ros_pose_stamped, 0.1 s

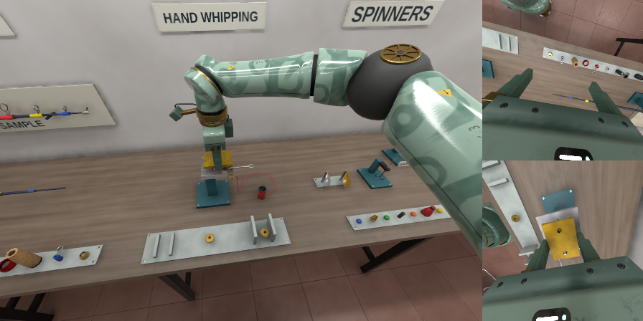R 545 2 171, 0 0 -100, 100 -1 0, 53. L 374 431 283, 0 0 -100, 0 100 0, 110. Base. Head -8 45. Camera 176 -11 525, 70 -10 -71, -14 -99 0
right_pose: {position: {x: 0.5450, y: 0.0021, z: 0.1712}, orientation: {x: -0.711, y: -0.703, z: 0.001, w: 0.002}}
right_gripper: {position: 0.0532}
left_pose: {position: {x: 0.3736, y: 0.4305, z: 0.2832}, orientation: {x: 0.000, y: -1.000, z: 0.000, w: 0.000}}
left_gripper: {position: 0.1100}
base: {forward: 0.0000, left: 0.0000, turn_left: 0.000}
head: {pan: -0.141, tilt: 0.786}

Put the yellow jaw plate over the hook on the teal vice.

right_pose: {position: {x: 0.5455, y: 0.0023, z: 0.1687}, orientation: {x: -0.710, y: -0.704, z: 0.000, w: 0.002}}
right_gripper: {position: 0.0432}
base: {forward: 0.0001, left: 0.0001, turn_left: 0.000}
